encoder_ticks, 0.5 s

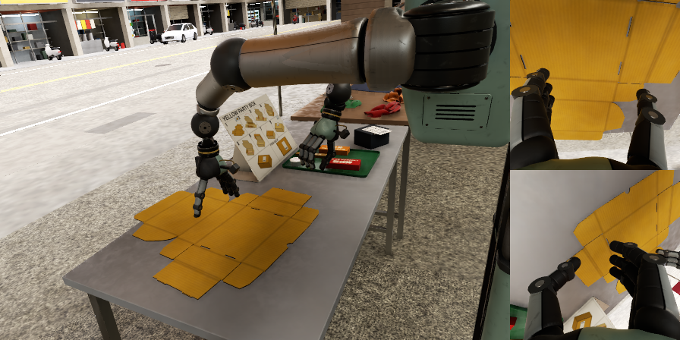R joints 100 68 -125 131 -42 -13 83, 420 -207 164, 21 36 -91, 46 78 42, 44, tips 0 -32 145, 23 30 146, 0 30 146, -23 30 146. L joints 90 -1 -120 50 -66 17 48, 643 46 124, 1 2 -100, 13 99 2, 126, tips 0 76 145, 23 -74 147, 0 -74 147, -23 -74 147. Torso joints 836. Base. Camera 50 806 614, 47 -79 -39, -88 -47 -9
3181,2818,623,3535,1574,1903,2996,44,0,-32,145,23,30,146,0,30,146,-23,30,146,3067,2037,684,2622,1296,2238,2589,126,0,76,145,23,-74,147,0,-74,147,-23,-74,147,836,0,0,2048

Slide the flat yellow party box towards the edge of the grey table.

3181,2818,623,3536,1575,1902,2996,45,0,-32,145,23,31,146,0,31,146,-23,31,146,2908,1887,524,2297,1385,2364,2537,126,0,76,145,23,-74,147,0,-74,147,-23,-74,147,836,0,0,2048
